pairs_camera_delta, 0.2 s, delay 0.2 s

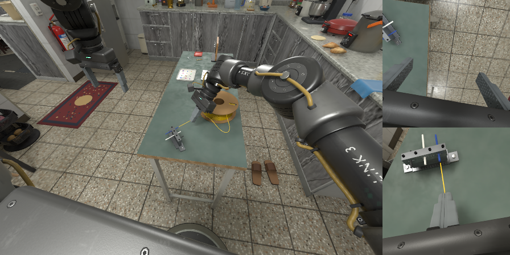R 8 -38 648, -46 75 48, -48 -66 58, 0. L -288 -148 502, 0 66 75, -97 -19 17, 110. Camera 525, 0 -66 -75

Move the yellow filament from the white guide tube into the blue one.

R: position x=-5 y=+3 z=-2 | L: position x=+0 y=+0 z=+0
